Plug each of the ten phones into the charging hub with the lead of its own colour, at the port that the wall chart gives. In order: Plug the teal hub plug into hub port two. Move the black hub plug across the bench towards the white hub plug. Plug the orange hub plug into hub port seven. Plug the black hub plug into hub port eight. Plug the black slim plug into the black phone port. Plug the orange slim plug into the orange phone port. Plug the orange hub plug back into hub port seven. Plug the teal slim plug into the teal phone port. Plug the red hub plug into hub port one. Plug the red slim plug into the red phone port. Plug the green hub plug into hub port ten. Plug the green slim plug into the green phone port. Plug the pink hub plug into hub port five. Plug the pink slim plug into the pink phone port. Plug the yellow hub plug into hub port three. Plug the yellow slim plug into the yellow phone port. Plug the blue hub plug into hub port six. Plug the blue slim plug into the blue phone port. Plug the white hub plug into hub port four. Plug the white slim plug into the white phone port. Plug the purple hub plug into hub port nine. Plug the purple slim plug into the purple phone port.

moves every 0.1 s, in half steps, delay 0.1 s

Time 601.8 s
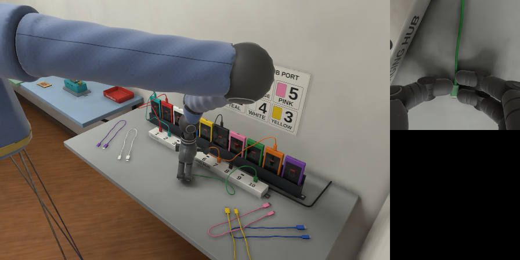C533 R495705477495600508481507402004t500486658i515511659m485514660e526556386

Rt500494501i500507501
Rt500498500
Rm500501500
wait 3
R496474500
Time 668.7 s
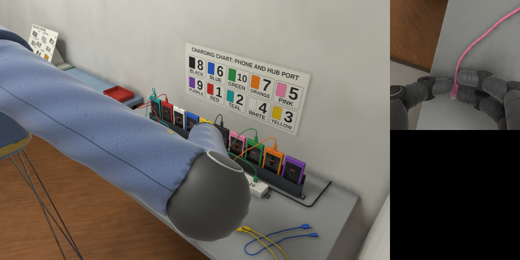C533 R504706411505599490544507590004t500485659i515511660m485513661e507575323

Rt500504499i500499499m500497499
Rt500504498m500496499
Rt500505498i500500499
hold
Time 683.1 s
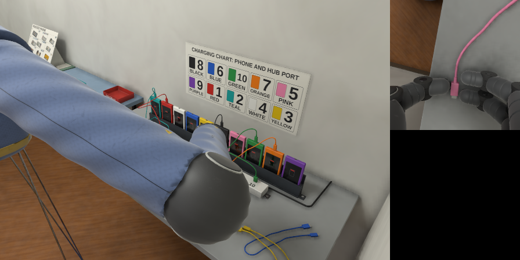C533 R505706411502600491549507587014t500481659i515518660m485518660e506574321

R497496501
R496496498i500501501
hold
hold
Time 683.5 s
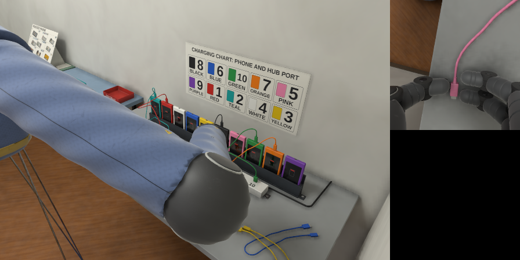C533 R505706411502600491549507587015t500481659i515518660m485518660e506574321

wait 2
Rt500502500i500499501m500498500
Rt500505500i500495501m500495500
Ri500495500m500495500
Rt500505500i500495500m500495500
Rt500504500i500495500m500495500
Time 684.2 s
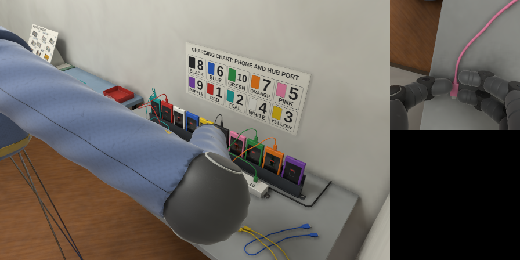C533 R505706410502600491549507587006t500485659i515514660m485514660e506574321

Rt500499500i500495500m500500499
R497500501i500495500m500500499
Rt500498499i500494499
Rt500503498i500498499m500497499
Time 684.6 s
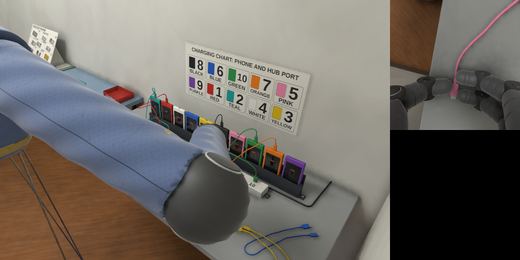C533 R505706411502600491549507587005t500484659i515509660m485514660e506574321

Rt500505498i500498498m500496499
Rt500506498
Rm500496498
Rt500506497i500497498m500495498
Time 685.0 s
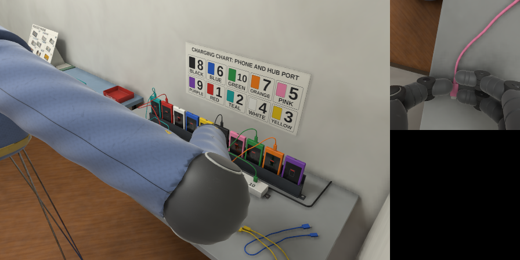C533 R505706411502600491549507587004t500485658i515509660m485513660e506574321

hold
Rt500506497i500496497m500494497
hold
Rt500507496i500495497m500493497
hold
hold
Rt500509495i500494496m500492496
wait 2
R497498501t500510495i500493496m500491496
R497496501t500510494i500492495
R497494501t500511494m500490495
R498492499
hold
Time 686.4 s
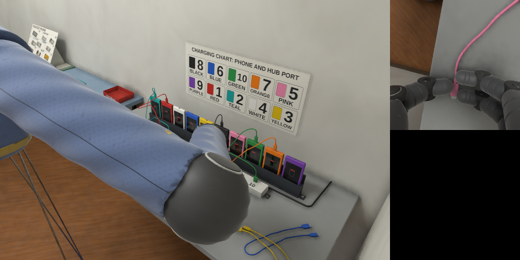C533 R505706411502600491549507587003t500486658i515510660m485514660e506574321

hold
hold
R498478504
R501458510
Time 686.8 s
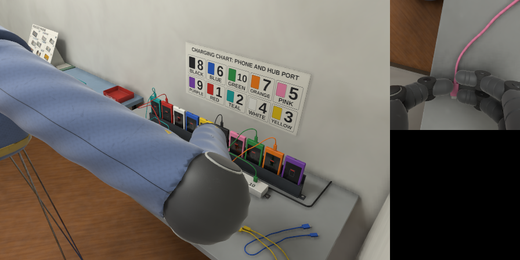C533 R505705410502600491549507587003t500486658i515510660m485514660e506574321

R515436531506502497500
R531426556516508491500
R541430580534522484500
R545442591549534477500
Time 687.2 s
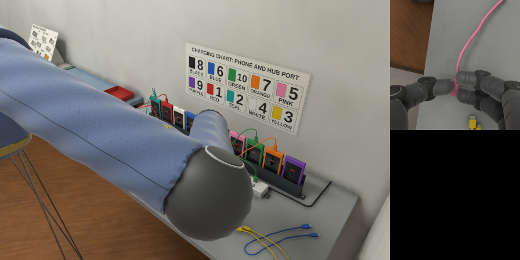C533 R509694417505600496551500586003t500486658i515510660m485514660e506570320

R546452591558544477500
R543458588562550479500
R540460584563550485500
R538462580563548489500
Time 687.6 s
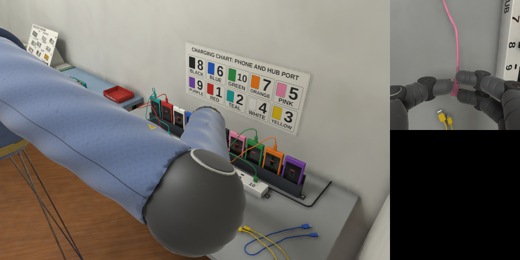C533 R519684437523593528571464560003t500486658i515510660m485514660e502565310

R534462578565548495500e481496471
R534462576567548498500
R534458578571546503500
R534456583575544505500
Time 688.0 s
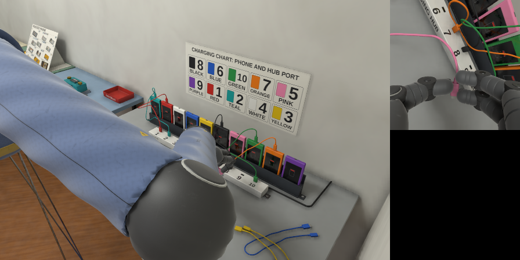C533 R527676454541574553583445512003t500486658i515510660m485514660e499566306

R537452587579544510500
R539450590581540515500
R539448595582534518500e503596557
R541446600581530519500
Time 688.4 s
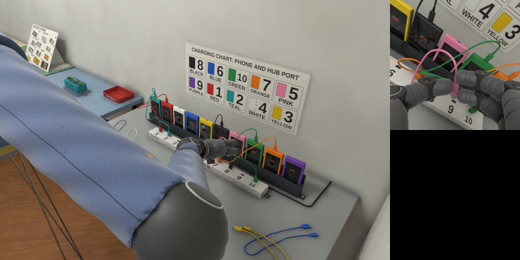C533 R536666473555545570583461460003t500486658i515510660m485514660e498579311

R539452595569522515500
R535462581549514511500
R527478558528508507500
R518492537e505528537
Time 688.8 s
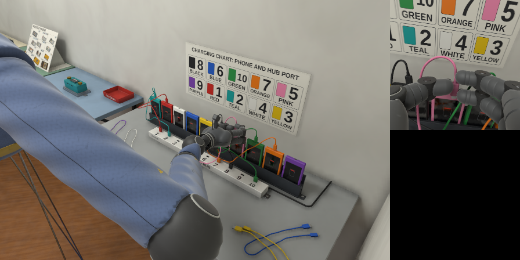C533 R545656492563519575577496437003t500486658i515510660m485514660e499598325

R508500518e505512521
R503500506501502498500e501506510
R497500501
hold
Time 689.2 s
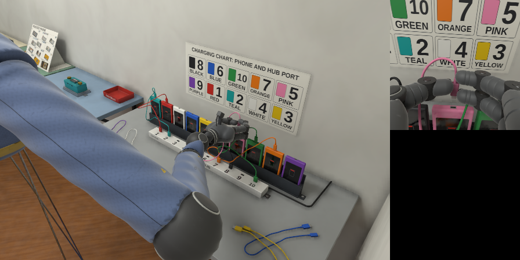C533 R548655497564515575576500435003t500486658i515510660m485514660e499602330

hold
R496500500499500497500
R496504500
R494508499500500496500
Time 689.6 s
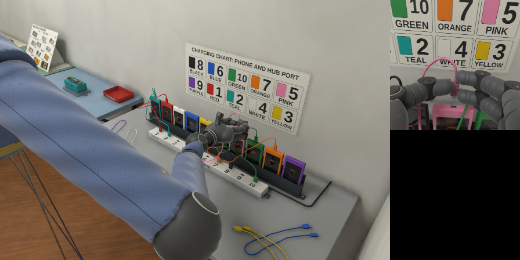C533 R548655497565515575576499435003t500486658i515510660m485514660e499602330

R494508499500500496500
R496510500500500496500
R497508501
R496508500499502497500
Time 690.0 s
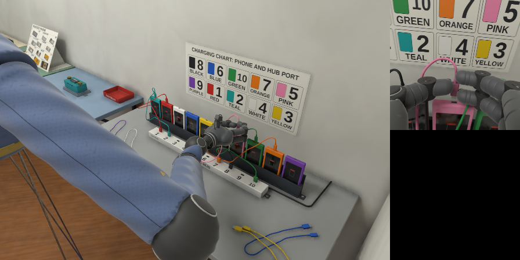C533 R548658497565513575576497435003t500486658i515510660m485514660e498604331

R496508500
R497506501
R499504502
hold
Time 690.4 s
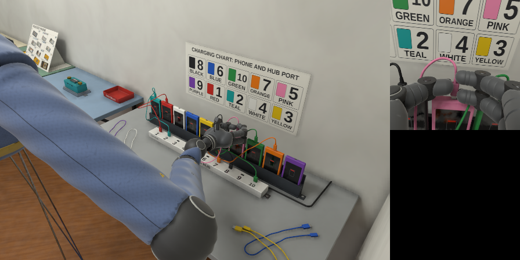C533 R548660497566513574575496434003t500486658i515510660m485514660e498606332

R499500502
R499500502
R498502504
R498500504
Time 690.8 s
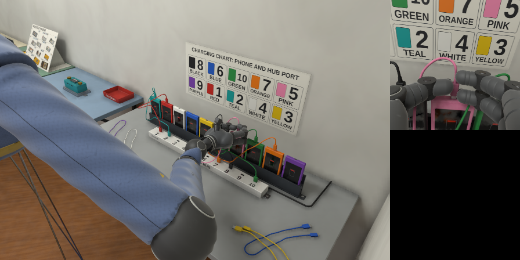C533 R548661497566513574575496434003t500486658i515510660m485514660e498607332

R499500502
R499502502
R497496501
R497496501
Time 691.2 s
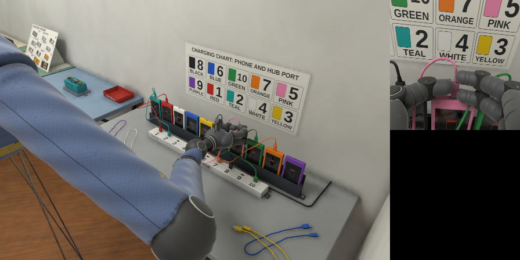C533 R548661498566513574575497434003t500486658i515510661m485514660e498607333

hold
hold
hold
hold
R499498502t500512493i500490494m500488494
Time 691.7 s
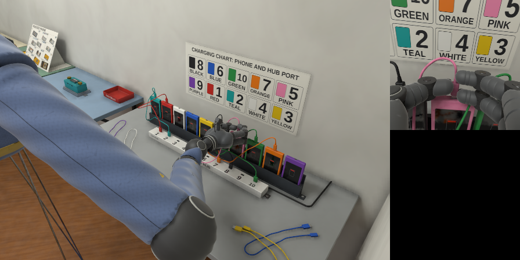C533 R548661498566513574575497434003t500486658i515510661m485514660e498607333

R499504502t500519487i500484490m500483490
R499512502t500521486i500482489m500481489
R497518501t500521485i500482488m500480489
R497520501
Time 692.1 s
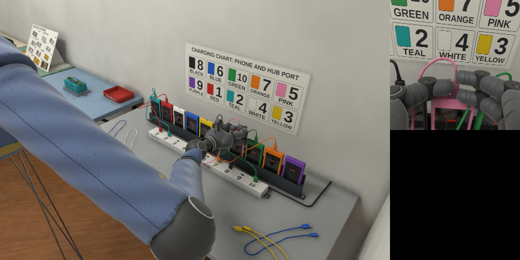C533 R549662498566513574575497434003t500486658i515509661m485514660e497608333

R498518499503500504500t500522485
hold
R497518501495500502500
R494518503486498497500
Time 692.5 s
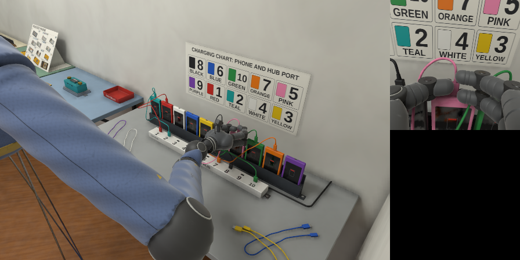C533 R548662498566513574575498434003t500487659i515510661m485514661e497608333

R494518503486498497500
R494516499492500498500
hold
hold
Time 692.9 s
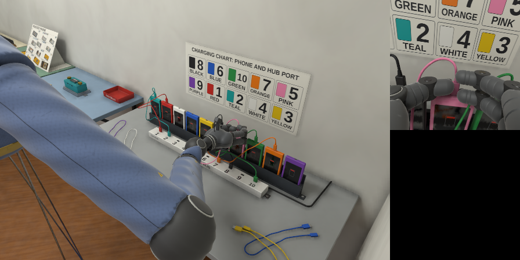C533 R548663498566517573575491434002t500487659i515510661m485514661e498607333

hold
R494508499i500481487m500479488
R494500499t500516489i500487491m500484491
R496498500t500504496i500499496m500495496
Rt500494499i500508498m500504498
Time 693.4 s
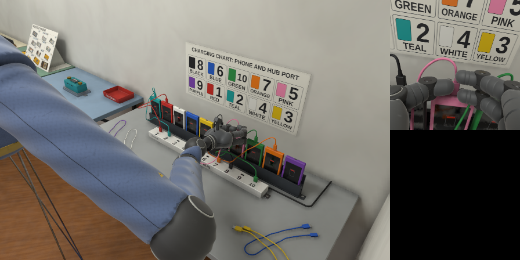C533 R548663498566517573575491434002t500487659i515510661m485514661e498607333

Rt500492500i500510499m500506499
Rt500490502i500511501m500506500
Rt500495501i500505501
Rt500499500i500501500m500501500
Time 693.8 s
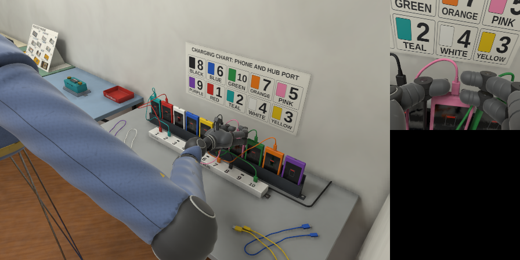C533 R548663498566517573575491435016t500480658i515518660m485519660e498607332

hold
hold
R486494488
R474490469
R459488438e491468450
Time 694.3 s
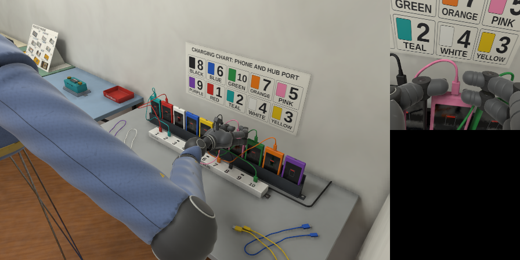C533 R547662497566517573575491435018t500479658i515520660m485520660e498606332

R451488411497498496500e489452430
R453494392480492482500e488434418
R462502390461486467500e490420419
R477506405443478455500e496410429
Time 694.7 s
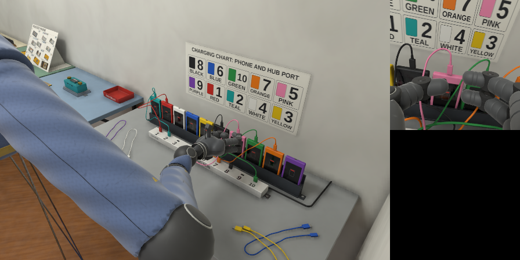C533 R538661480565519574576484437018t500479658i515520660m485520660e495597318

R486506426432472446500e500410443
R492508441426466443500e501412453
R495506447426464443500
R495506451425460445500
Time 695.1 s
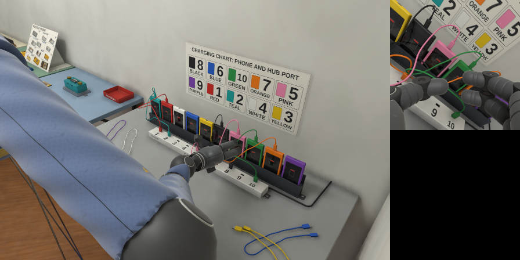C533 R535663463560530574570435470018t500479658i515520660m485520660e495580306

R497506452427456446500
R497506455431452448500
R498506458432450449500
R501506462433446452500
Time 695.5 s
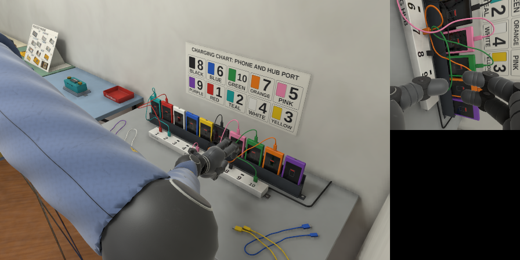C533 R534666453552545572537412528018t500479658i515520660m485520660e494565299

R502506463435444453500
R501506462438440454500
R500506463440436455500
R502506463441432458500
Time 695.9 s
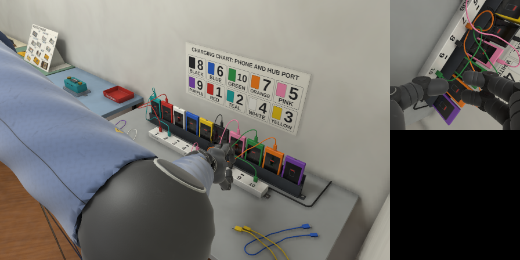C533 R535668445543561567487431571018t500479658i515520660m485520660e492555295

R501508464442430461500
R501510464447428464500
R502508467449426465500
R502508467451422468500
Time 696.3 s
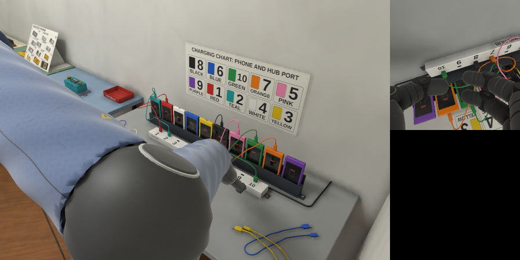C533 R535671437532575558434473570018t500479658i515520660m485520660e491550293

R504508468454420472500
R505510466456418476500
R504510468458416477500
R504512468461414480500e523514529
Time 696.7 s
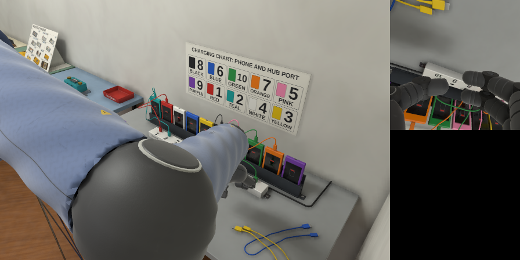C533 R536674429519586547403508524018t500479658i515520660m485520660e492551295

R503514470463414484500e526520535
R504516468466408488500
R504520468467408493500
R506520464472412496500
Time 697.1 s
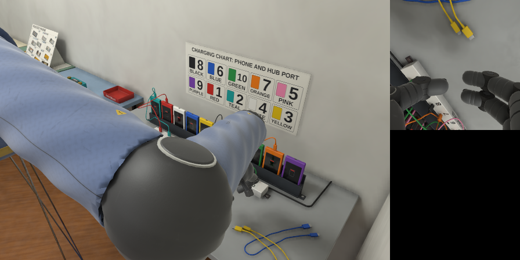C533 R537678421506595531411519459018t500479658i515520660m485520660e497554300

R505522466476416498500
R503528465479430500500
R503530470486450501500
R501528478493474501500
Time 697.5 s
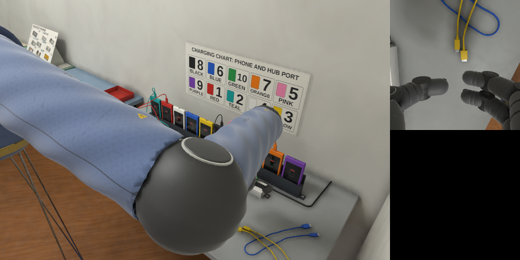C533 R538683413494599515450510414018t500479658i515520660m485520660e502559308

R500522488496492500500
R498512495
hold
hold
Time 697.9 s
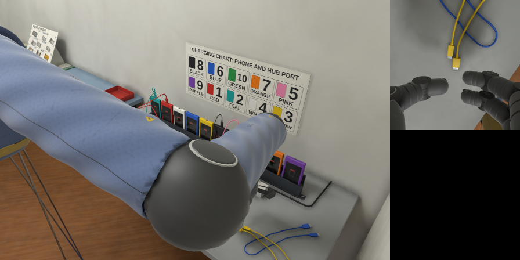C533 R539688409492599510460506409018t500479658i515520660m485520660e503562310

hold
hold
R502514501
R504534500
R506554501500502500500
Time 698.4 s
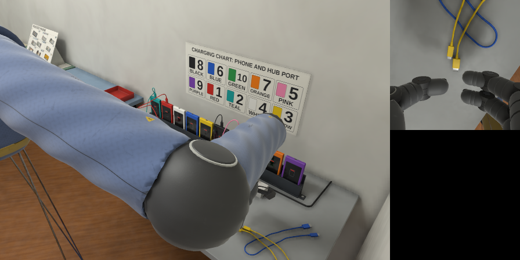C533 R539689409492599510460506409018t500479658i515520660m485520660e503562311

R506560501
R503548499
R500528500
R496510498
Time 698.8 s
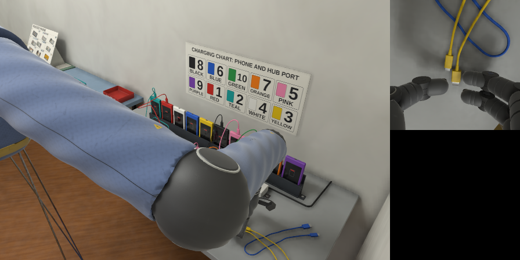C533 R541701410491599510459506409018t500479658i515520660m485520660e504567314

R496502500
hold
hold
hold
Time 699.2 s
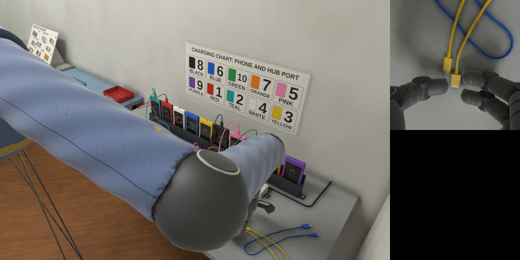C533 R541703409492599510459506409018t500479658i515520660m485520660e504568315

R500500500
R500504500e503502506
R498508499e503500506
R498506499
R497506501
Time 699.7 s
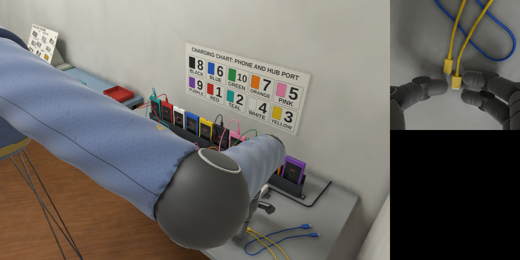C533 R541704409492599510459506409018t500479658i515520660m485520660e504568315

R497504501
R497504501
R497504501
R497496501
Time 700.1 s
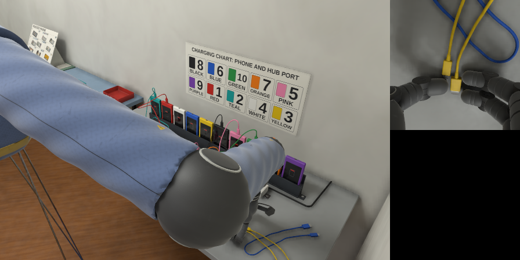C533 R541706409492599510459506409018t500479658i515519659m485520660e504569316

hold
hold
hold
hold
Ri500500501
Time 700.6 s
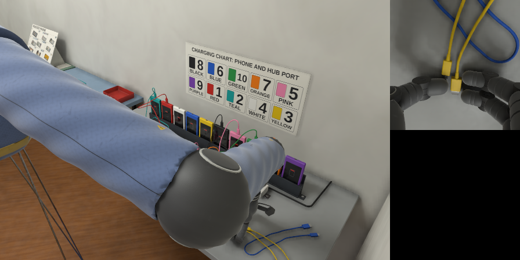C533 R541706410492599510459506409018t500479658i515519660m485520660e504569316

Rt500503500i500498500m500498500
Rt500505500i500495500m500495500
hold
Rt500504500i500495500m500495500
Rt500498500i500501500m500495500
Rt500499500i500499500m500499500
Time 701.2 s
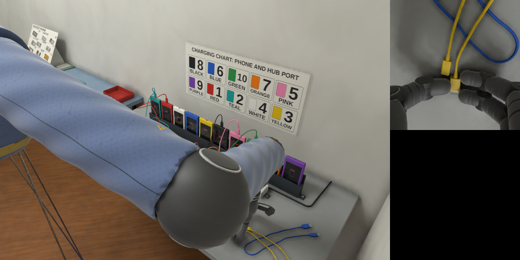C533 R541706409492599510459506409010t500483659i515516660m485516660e504569316

Rt500502498i500498499m500499499
hold
Rt500504498i500497499m500499499
Rt500503499
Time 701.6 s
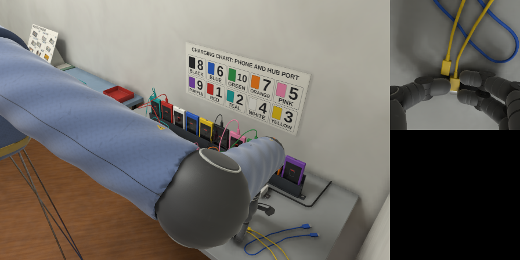C533 R541706410492599510459506409010t500483658i515516660m485514660e504569316

hold
Rm500498499
Rt500504499i500497499m500497499
Ri500496498
hold
Rt500505498i500495498m500495498
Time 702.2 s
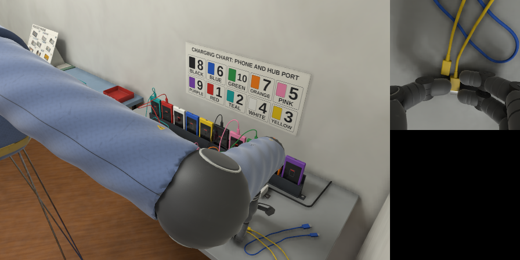C533 R541706410492599510459506409009t500483658i515515660m485515660e504569316

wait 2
R490496497
R482496492
R470494488
R462494486
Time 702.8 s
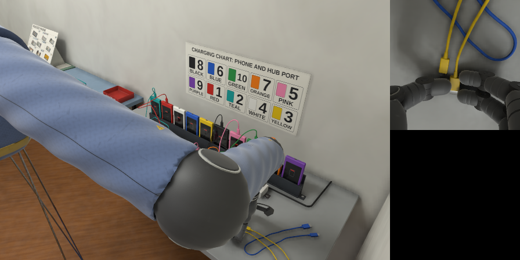C533 R540706409492599510459506409009t500483659i515515660m485514660e504568315

R462496486
R467498489
R478500490
R485500494
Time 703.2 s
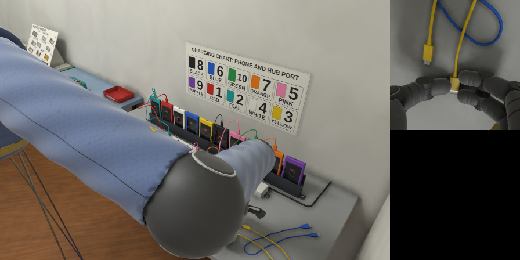C533 R533705406492599510459506409009t500483659i515514660m485514660e502566311

hold
hold
R496500500
hold
hold
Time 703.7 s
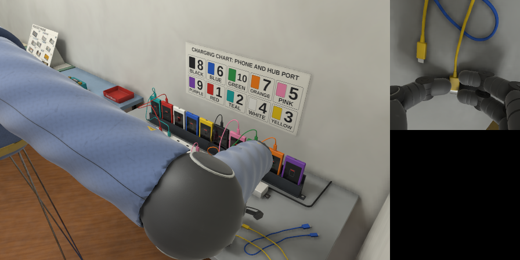C533 R532705405492599510459506409009t500483659i515514660m485514660e502565310

R497496501
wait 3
Rt500505497i500497499m500497498
Rt500502499i500499499m500499499
Rt500499500i500501500m500501500
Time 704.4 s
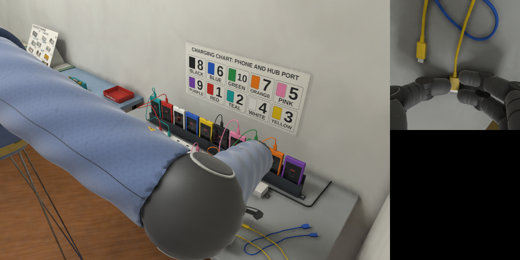C533 R532705405492599510459506409009t500483659i515514660m485514660e502565310

Rt500498500i500502500m500502500
Rt500496500i500504500m500504500
Rt500496500i500504500m500504500
Rm500504500
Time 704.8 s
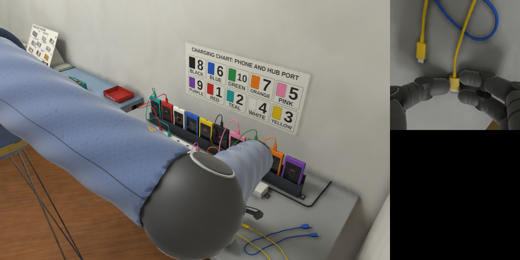C533 R532705405492599510459506409012t500481659i515516660m485516660e502565310

Rt500499500i500502500m500502500
hold
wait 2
R496494498
R496488498
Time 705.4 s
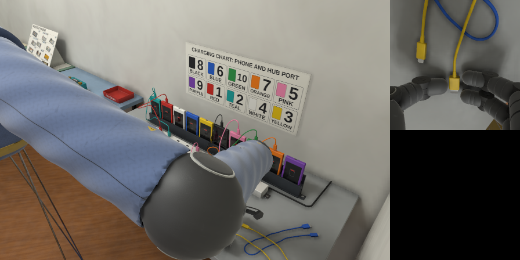C533 R532705405492599510459506409018t500479659i515519660m485519660e502565310

R505484496501498498500
R512482495
R511486497
hold
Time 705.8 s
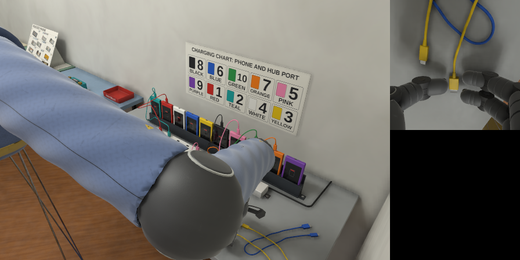C533 R533703404493599511460507409018t500479659i515519660m485519660e501564309

R500496500
hold
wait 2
R497498501500498500500
R497504501498496499500
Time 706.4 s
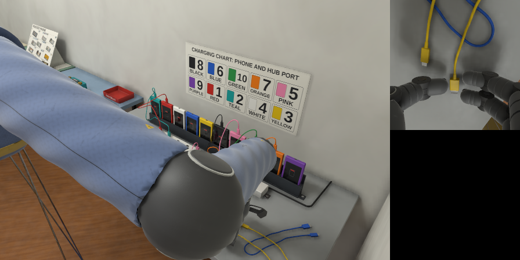C533 R534702404492599511460507409018t500479659i515519660m485519660e501564309

R499508502498494499500
R499508502498494499500
R499506502
R497506501500498500500
